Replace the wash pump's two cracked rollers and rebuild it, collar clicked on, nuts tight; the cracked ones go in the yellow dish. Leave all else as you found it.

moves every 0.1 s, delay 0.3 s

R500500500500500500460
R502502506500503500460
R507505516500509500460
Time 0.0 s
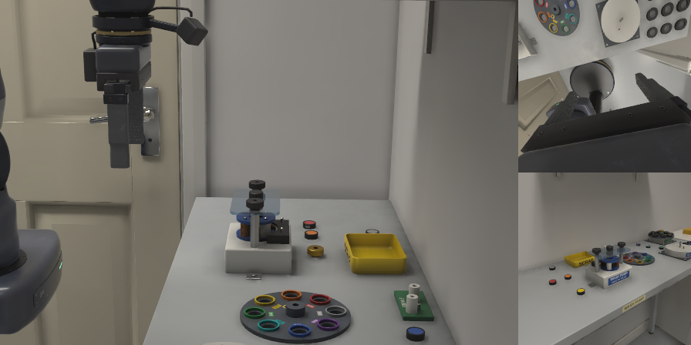C516 R459559472500600500501500400110e396489527

R513510529500513500460
R518514540500515500460
R521517546500516500460
R522517547500517500463
R522517548501518500500
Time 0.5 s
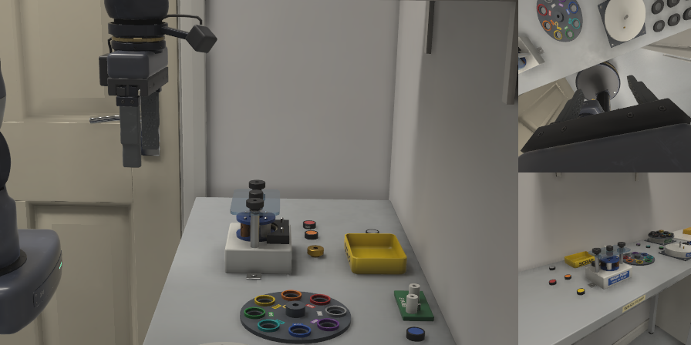C516 R464563484500600500484500401073e396489530

R522517547501519500500
R523518548500519500500
R524518547500519500500
R524518547500519499500
R524517546501518499500
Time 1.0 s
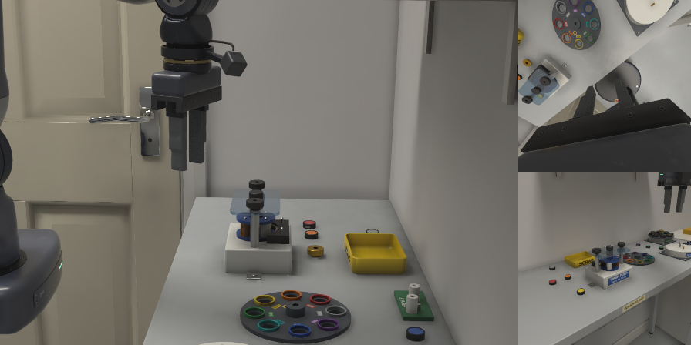C516 R474571507500600500456499410036e398489533

R524517546501518500500
R524517545500517500500
R521514538500515499500
R514510527501514499500
R508505515501510499500
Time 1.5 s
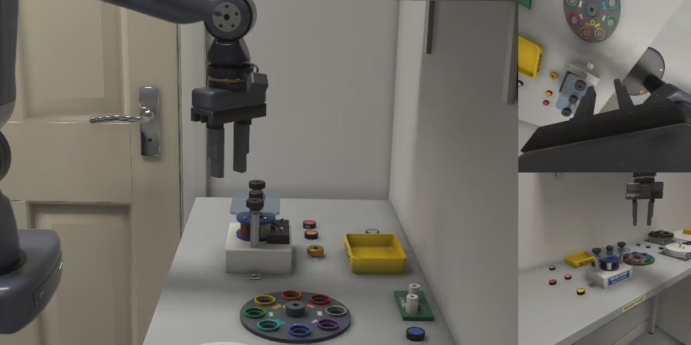C516 R488582535499600499426499432036e411492538

hold
R500500500500501500500
hold
hold
R500499500
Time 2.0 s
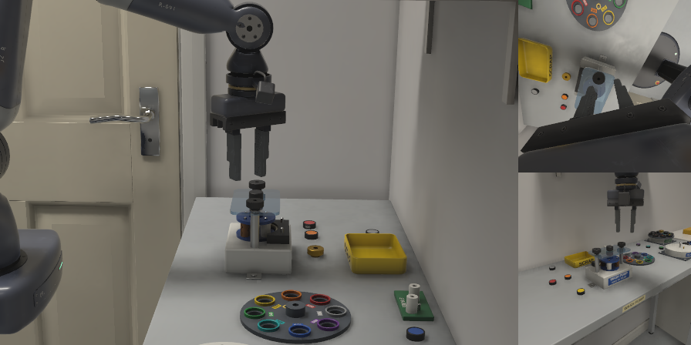C516 R493585543500600500417500444036e415493540

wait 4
R499499499
hold
R498499499
hold
hold
R500501499500501500500
R503505500500507500500
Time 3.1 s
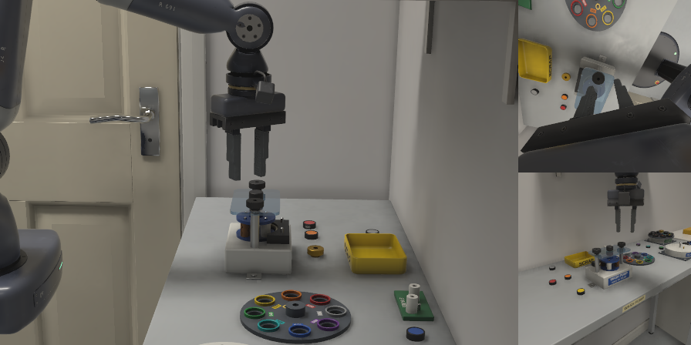C516 R492585542500600500417500444036e415493540

R505510502500513500500
R506513503500516500500
R505515502500517499500
R503516501500516499500
R500516500500513500500
R500514500500507500500
